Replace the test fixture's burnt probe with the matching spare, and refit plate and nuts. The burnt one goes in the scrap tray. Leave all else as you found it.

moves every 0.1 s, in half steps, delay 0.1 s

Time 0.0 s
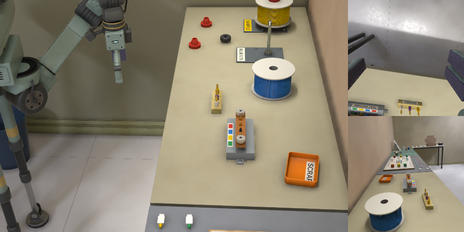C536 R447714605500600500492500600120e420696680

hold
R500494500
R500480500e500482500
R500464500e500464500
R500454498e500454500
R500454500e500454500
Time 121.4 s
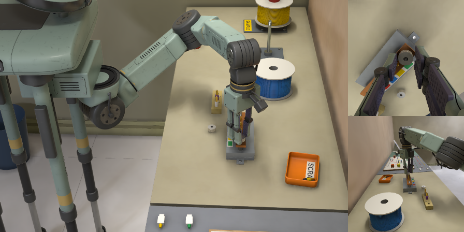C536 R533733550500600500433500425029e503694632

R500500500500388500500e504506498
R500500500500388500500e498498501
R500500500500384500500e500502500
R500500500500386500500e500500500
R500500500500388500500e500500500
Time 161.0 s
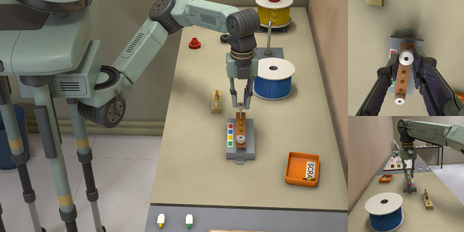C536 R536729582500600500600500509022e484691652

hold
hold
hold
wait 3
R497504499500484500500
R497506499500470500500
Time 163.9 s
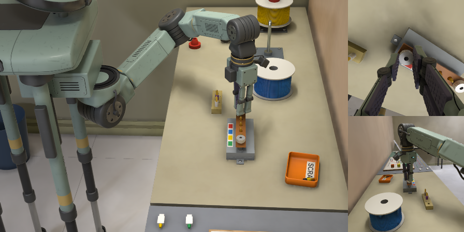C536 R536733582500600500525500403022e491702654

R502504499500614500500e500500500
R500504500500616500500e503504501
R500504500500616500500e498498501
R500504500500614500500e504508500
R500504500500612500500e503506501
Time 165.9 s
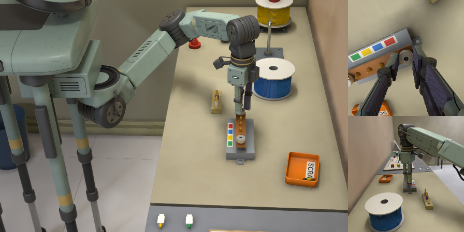C536 R537733582500600500562500578026e492705654

hold
R500500500500492500500
R500500500500454500500
R500500500500412500500
R500500500500394500500e471450497
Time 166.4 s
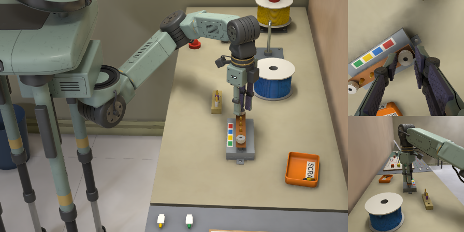C536 R537733582500600500548500588029e490702654

R500500500500386500500
R500498500500386500500e481472497
R500500500500388500500e493490499
R500500500500386500500e498498501
R500500500500388500500e500500500
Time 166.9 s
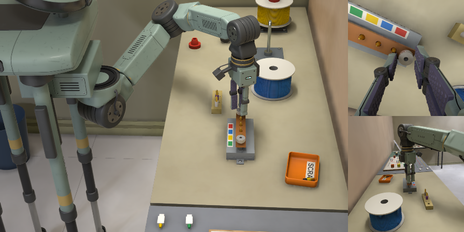C536 R537733582500600500449500586029e486694653

R500500500500390500500e501502502
R500500500500388500500e501504502
R500500500500388500500e501502502
R500502500500390500500e496494500
R500500500500390500500e498498501
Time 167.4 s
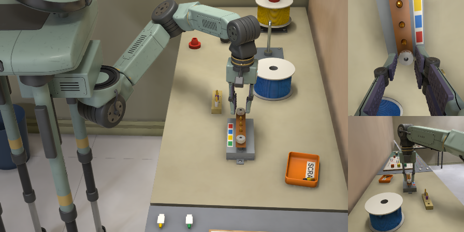C536 R537733582500600500400500501029e486694653

R500500500502388499500e504508500
R500500500500386500500e500502500
R500500500500386500500e500500500
R500498500500386500500e498496501
R500500500500388500500e500498500
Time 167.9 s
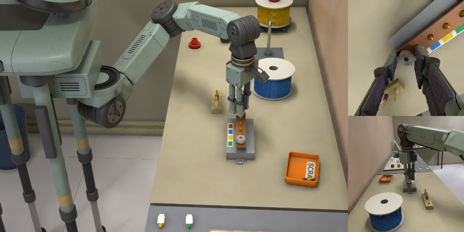C536 R537733582500600500447500415029e486695653

R500500500502390499500e503506501
R500502500502390499500e500502500
R500502500500388500500e498498501
R500498500500386500500e498498501
R500500500500386500500e501502502
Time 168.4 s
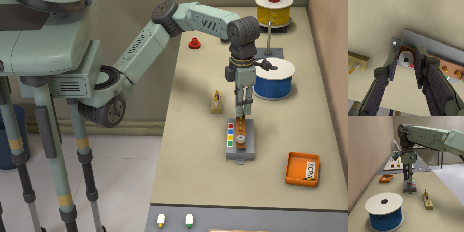C536 R537733582500600500546500411029e486695653

R500500500500390500500e503504501
R500500500500388500500e501502502
R500500500500386500500e496494500
R500500500500388500500
R500500500500398500500
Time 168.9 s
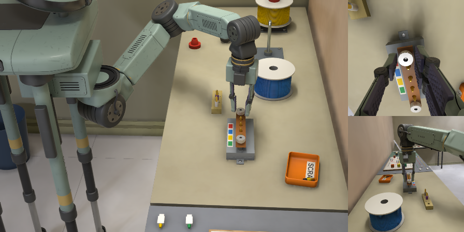C536 R537733582500600500600500493029e484692653

R500500500500434500500
R500500500500474500500
hold
hold
R500498500500500500500
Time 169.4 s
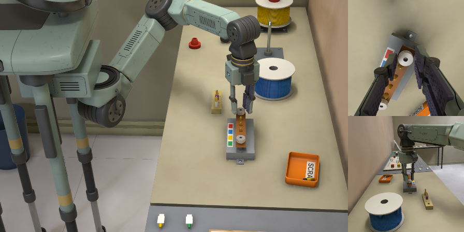C536 R537733582500600500595500532029e482688652

R500498500500498500487
hold
R500500500500508500500e505510502
R500500500500546500500e518528506
R500500500500586500500
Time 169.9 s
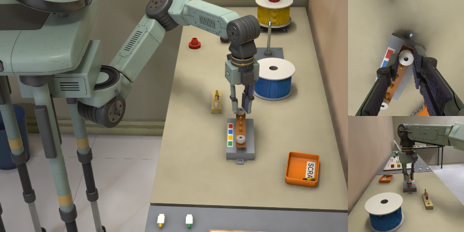C536 R536733582500600500598500520023e483690652

R500500500500608500500
R500500500500612500500
R500500500500612500490e534552503
R500500500500610500500
R500500500500612500500e513522501
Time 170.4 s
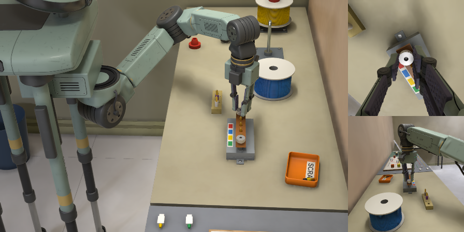C536 R536733582500600500569500428022e491703654

R500500500500610500500e498498501
R500500500500612500500e498498501
R500500500500612500500e498498501
R500500500500612500500e500500500
R500500500500610500500e500500500
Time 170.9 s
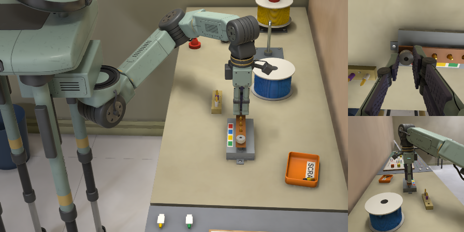C536 R536733582500600500476500403022e491703654

R500500500501612502500e497496499
R500500500501610502500e502502499
R500500500500612500500e497494499
R500500500500612500500e500498500
R500500500501612502500e501498497
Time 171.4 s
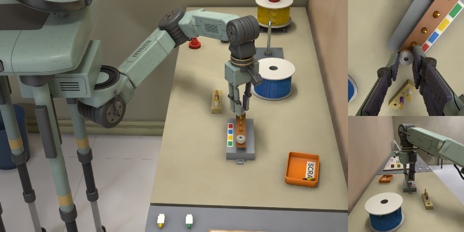C536 R537733582500600500404500471022e491703654

R500500500501610502500e506506498
R500500500500610500500e504504498
R500500500500610500500e500498500
R500500500500612500500e502502499
R500500500500612500500e499496498
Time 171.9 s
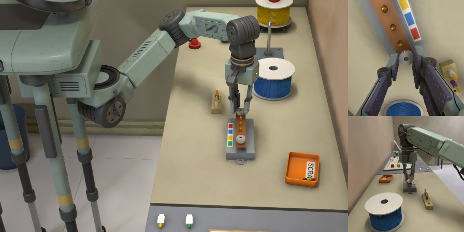C536 R537733582500600500424500565022e491703654

R500500500500614500500e501500497
R498500501500612500500e500500500
R500500500500610500500e499496498
R500500500500612500500e502500499
R500500500500614500500e502502499
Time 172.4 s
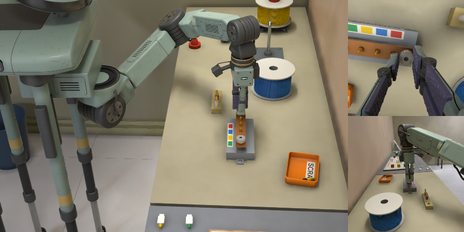C536 R537733582500600500517500599022e491703654

R500500500500604500510e504504498
R500500500500566500507
hold
R500500500500504500500
R500500500502492499500
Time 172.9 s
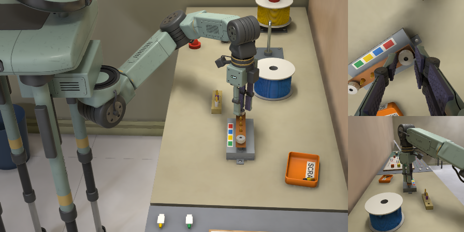C536 R537733582500600500562500578029e492704654

R500500500500454500500
R500500500500414500500
R498500501500392500500e468450500
R500500500500390500500
R500498500500388500500e484478498
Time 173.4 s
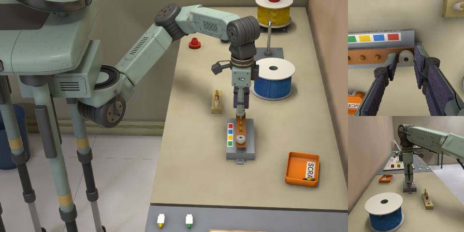C536 R536733582500600500495500600029e486695653

R500500500500388500500e498500501
R500500500500390500500e498498501
R500500500500388500500e499500503
R500500500499390498500e496498502
R500502500500388500500e498500501
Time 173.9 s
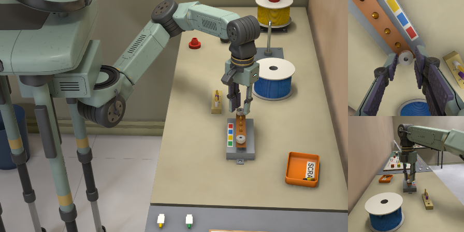C536 R537733582500600500412500548029e486694653

R500498500500388500500e504506500
R500500500500388500500e502502499
R500500500500390500500e498498501
R500500500500390500500e500500500
R500500500500390500500e500500500
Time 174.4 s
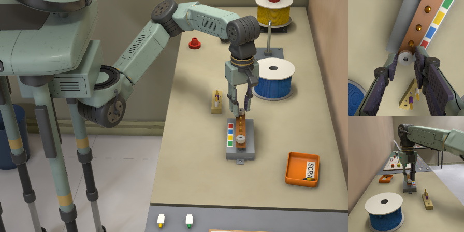C536 R536733582500600500414500450029e486695653

R500500500500390500500e502502499
R500500500500388500500e503504501
R500500500500388500500e497496499
R500500500500386500500e500500500
R500500500500388500500e497496499
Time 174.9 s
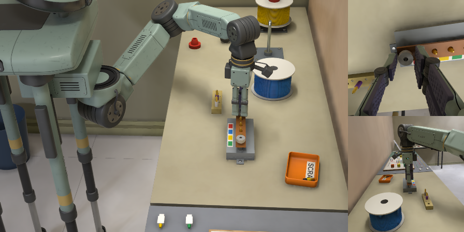C536 R536733582500600500498500400029e486695653

R500502500500390500500e500498500
R500500500502390499500e504506500
R500500500500390500500e502502499
R500500500500388500500e498498501
R500498500500388500500e498498501
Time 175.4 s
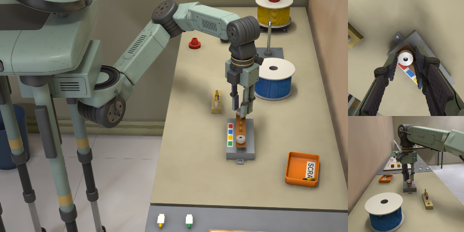C536 R536733582500600500584500445029e486694653

R500500500500390500500e496494500
R500500500500388500500
R500500500500394500500e481470495
R500500500500434500500
hold
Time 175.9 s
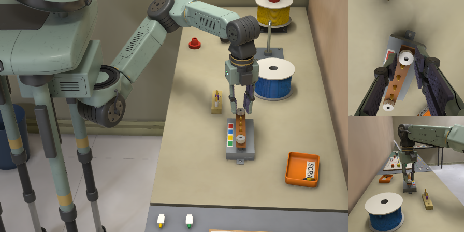C536 R536733582500600500595500530029e483690652

R500500500500496500500
hold
hold
R500498500500498500500
R500498500500496500487
R501500502500498500500e503506501
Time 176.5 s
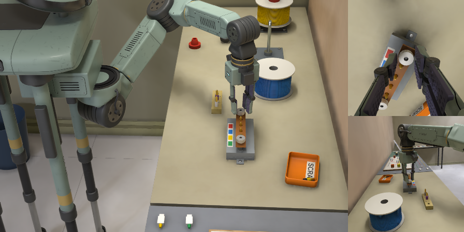C536 R536733582500600500594500533028e483689652

R501500502500508500500
R500500500500544500500
R500500500500580500500
R500500500500598500500
R500500500500602500490e532550504
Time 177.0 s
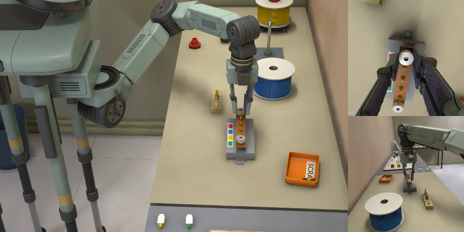C536 R536733582500600500599500486022e487696653

R500500500500602500500
R500500500500602500500e518528501
R500500500500604500500e509514501
R500500500500602500500e502502499
R500500500500602500500e502504499
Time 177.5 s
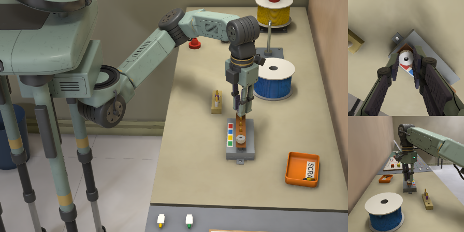C536 R536733582500600500547500412022e491703654

R500500500500602500500e500500500
R500500500500602500500e502502499
R500500500500602500500e497494499
R500500500500604500500e504504498
R500500500500602500500e500498500
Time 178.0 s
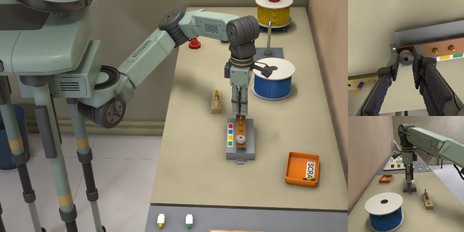C536 R536733582500600500457500410022e491703654

R500500500500604500500e501498497
R500500500500602500500e497494499
R500500500500602500500e502502499
R500500500502604499500e502500499
R500500500502602499500e499496498
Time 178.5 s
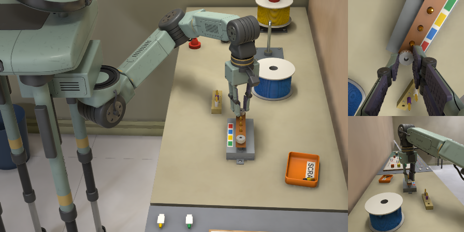C536 R537733582500600500401500483022e491703654

R500500500500594500510e497496499
R500500500500560500507
R500500500502524499500
hold
R500500500500492500500
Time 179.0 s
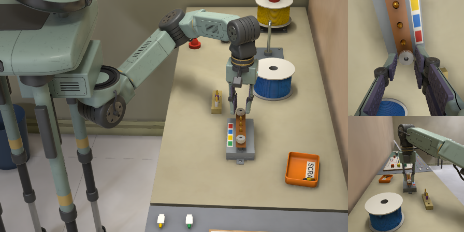C536 R537733582500600500404500528029e491703654

R500500500500452500500
R500500500500412500500
R498500501500390500500
R500500500500388500500e476466499
R500500500500386500500e489484500
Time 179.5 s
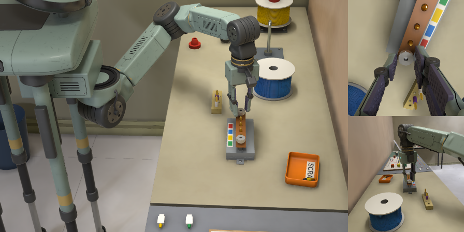C536 R536733582500600500411500455029e486695653

R500500500500388500500e499500503
R500500500500388500500e501502502
R500500500500388500500e496494500
R500500500500386500500e498498501
R500500500500386500500e503506501
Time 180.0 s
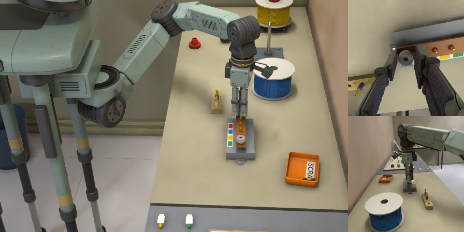C536 R536733582500600500492500400029e486694653

R500500500500384500500e500500500
R500500500502384499500e500500500
R500500500502388499500e504506500
R500500500500386500500e500500500
R500498500500386500500e498500501
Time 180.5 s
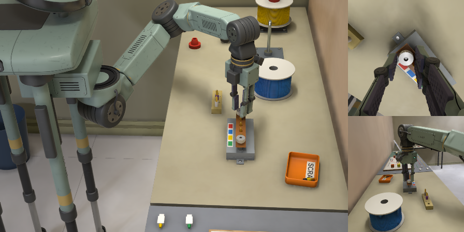C536 R537733582500600500582500443029e486695653

R500498500500384500500e491488499
R500502500500386500500e483476496
R500500500500392500500e488482498
R500500500500432500500
hold
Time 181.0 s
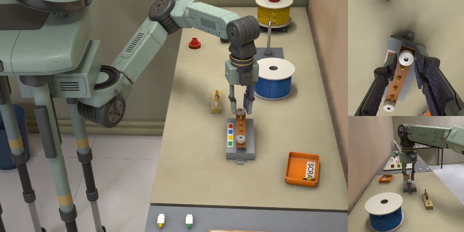C536 R537733582500600500595500530029e484691653

hold
hold
R500500500500502500487
R500500500500510500500
R500500500500546500500e518528506
R500500500500586500500
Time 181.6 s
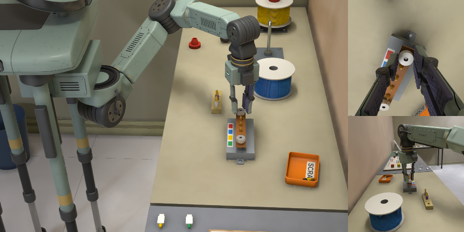C536 R536733582500600500598500518023e485693653

R500500500500608500500
R500500500500612500500
R500500500500610500500e520532501
R499500498498610501490e511520500
R499500498498610501500e500502500
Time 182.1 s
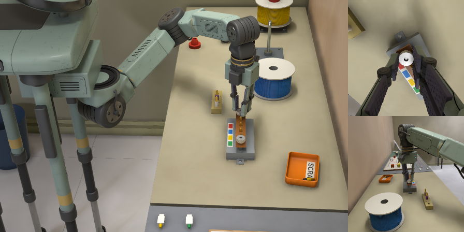C536 R537733582500600500569500428022e491703654

R499500498500612500500e504508500
R499500498500610500500e503504501
R499500498500612500500e504504498
R499500498500612500500e498498501
R500500500500610500500e496496502
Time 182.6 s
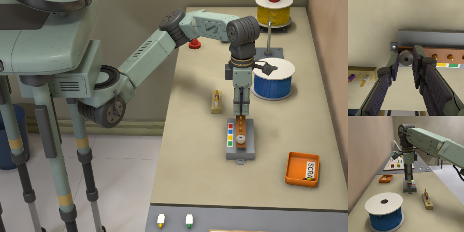C536 R537733582500600500475500403022e491704654

R498500501500612500500e500500500
R498500501500612500500e498498501
R498500501500610500500e500500500
R498500501500612500500e499498498
R498500501500610500500e497494499
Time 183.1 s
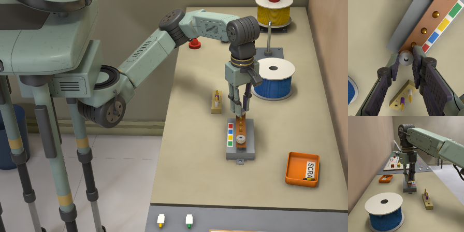C536 R537734582500600500404500471022e491703654

R498500501500612500500e500500500
R498500501500610500500e497494499
R500500500500610500500e504506498
R500500500500610500500e502502499
R500500500500604500510
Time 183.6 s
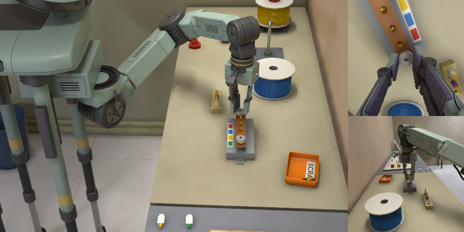C536 R536734582500600500425500567022e491703654

R501500502500564500507e506510500
R501500502500526500500
hold
R499500498500492500500
R500500500500454500500
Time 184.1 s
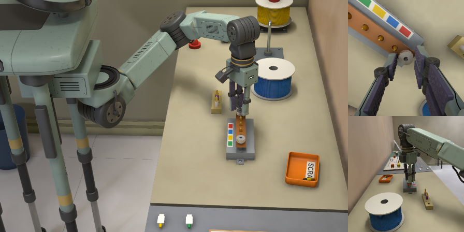C536 R537734582500600500446500584029e492705654

R500500500500412500500
R500500500500392500500
R500502500500388500500
R500502500500390500500e484474498
R500502500500396500500e488484498
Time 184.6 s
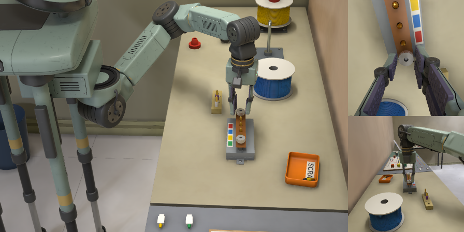C536 R536734582500600500400500509029e486695653

R500502500500432500500
hold
hold
hold
R500498500500498500500e505508502
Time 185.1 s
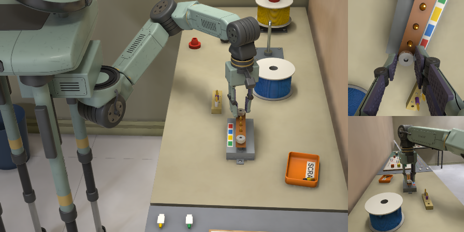C536 R537734582500600500402500479029e485693653

R500498500500496500487e510514502
R500500500500498500500
R500500500500508500500
R500500500500536500500
R500500500500566500500
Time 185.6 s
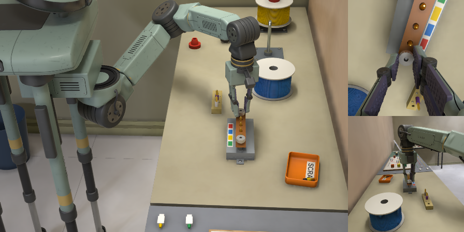C536 R537734582500600500401500488023e487697654

R500500500500582500500
R500500500500588500490
R500500500500588500500e515524500
R500498500500584500500e503504501
R500498500500584500500e498498501
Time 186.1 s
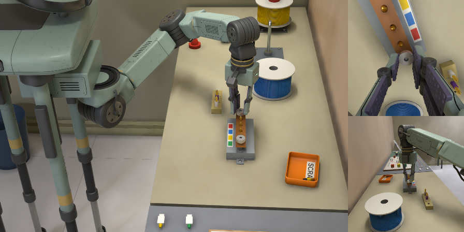C536 R537734582500600500420500561022e491703654

R500498500500580500510e494492500
R500498500500552500507
R500500500500520500500
hold
R500500500500492500500
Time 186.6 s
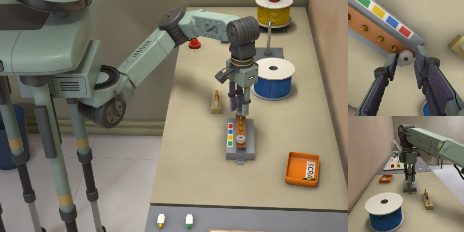C536 R537734582500600500449500586029e491703654

R500500500500454500500
R500500500500412500500
R498500501500390500500
R500498500500386500500e480468498
R500500500500386500500e488482498
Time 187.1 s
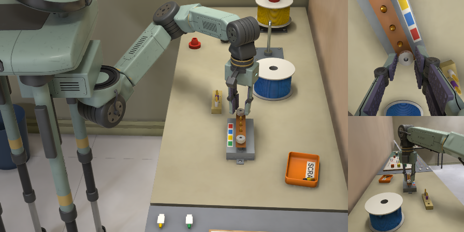C536 R536734582500600500404500529029e486695653

R500500500500394500487e498498501
R500500500500436500500
R500500500500484500500
R500500500500542500500
R500500500500588500500
